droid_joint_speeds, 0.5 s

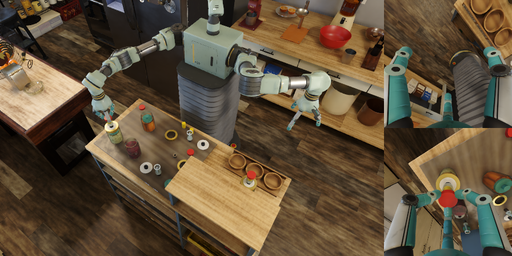R joints 85 24 -64 55 123 -137 -45, 641 -246 208, 0 0 -100, -56 83 0, 32, tips 0 -24 146, 20 12 146, -22 12 146. L joints 116 20 77 114 -82 -101 60, 163 587 281, 0 0 -100, 96 -27 0, 142, tips 0 82 147, 71 -41 147, -71 -41 147. Torso joints 383. Base. Camera 1094 626 1221, -50 -36 -79, -57 82 -1

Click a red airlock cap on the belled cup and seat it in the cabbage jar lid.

[0.00, 0.00, 0.00, 0.00, 0.00, 0.00, 0.00, 0.56, 0.000, -0.055, 0.008, 0.058, 0.034, 0.012, -0.056, 0.031, 0.012, 0.00, 0.00, 0.00, 0.00, 0.00, 0.00, 0.00, 0.00, 0.000, 0.000, 0.000, 0.000, 0.000, 0.000, 0.000, 0.000, 0.000, 0.000, 0.000, 0.000, 0.000]
